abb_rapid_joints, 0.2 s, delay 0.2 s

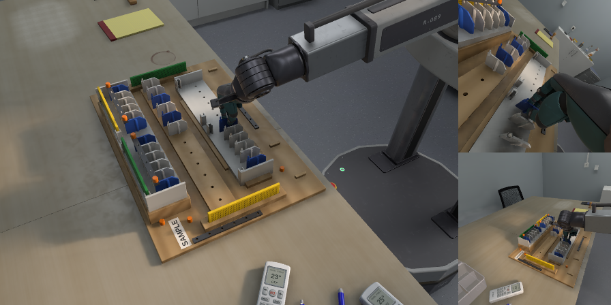R joints 4 80 123 -38 -82 96, 649 -156 71, 0 0 -100, -7 -100 0, 2, tips 15 39 122, 24 55 121, 6 56 123, -8 28 64, -17 31 56. Torso joints 621. Base. Camera 1000 550 774, -31 -62 -73, -89 46 -1
MoveAbsJ [4.2,80.4,123.1,-37.6,-82.4,95.7], vmax, fine, tool0;
g_MoveTo 2.2;
Set_thumb [14.8,38.5,121.9];
Set_index [23.5,55.3,121.3];
Set_middle [6.2,56.3,122.8];
Set_ring [-7.8,28.5,64.5];
Set_little [-17.1,31.3,56.2];
Set_torso [621.0];
Set_base [0.0,0.0,0.0];

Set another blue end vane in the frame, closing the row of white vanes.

MoveAbsJ [4.3,79.9,123.2,-37.7,-81.7,95.9], vmax, fine, tool0;
g_MoveTo 0.0;
Set_thumb [15.8,45.5,118.9];
Set_index [22.5,53.2,120.3];
Set_middle [6.2,52.2,120.8];
Set_ring [-7.9,28.5,63.5];
Set_little [-16.5,31.1,57.5];
Set_base [-0.2,-0.1,0.0];
